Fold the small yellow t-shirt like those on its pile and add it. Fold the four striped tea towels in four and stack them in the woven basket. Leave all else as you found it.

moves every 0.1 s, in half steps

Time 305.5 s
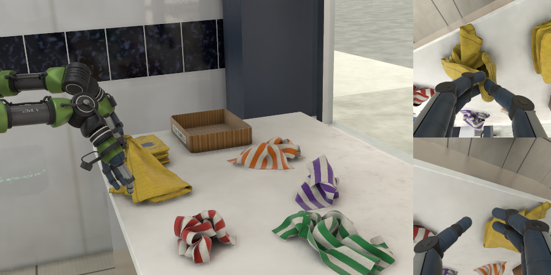C518 R437639575519595524434494575030t500476646i512523647m488522647e345567527 L427624632538592492518501598000t500507646i512497647m488494648e317567630

R502498501
hold
hold
hold
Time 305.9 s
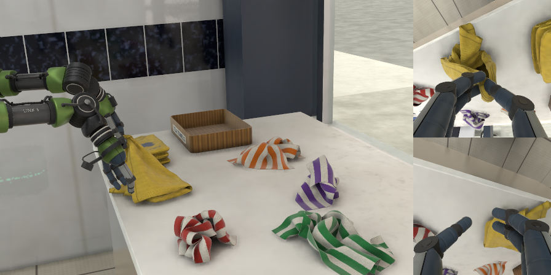C518 R438639575519595524434494575030t500476646i512523647m488522647e345567528 L428624632538592492518501598000t500507646i512497647m488494648e317567630

hold
hold
R495496504501494498500 L499468504505506496500
R494496508503488497500 L502440508509510493500
R491494511503484495500 L503414512514514492500
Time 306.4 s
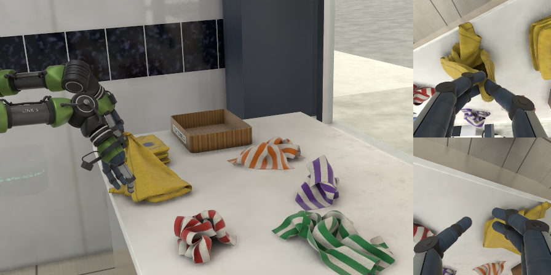C518 R437639575520595525432494573030t500476646i512523647m488522647e344567527 L428621633539592492521499598000t500507646i512497647m488494648e316567631

R489492512503482495500 L503404512516516491500
R487492512505480495500 L503402512516516489500
R487494512505480495500 L503400512516516489500
R487494514505482495500 L505400511514516490500
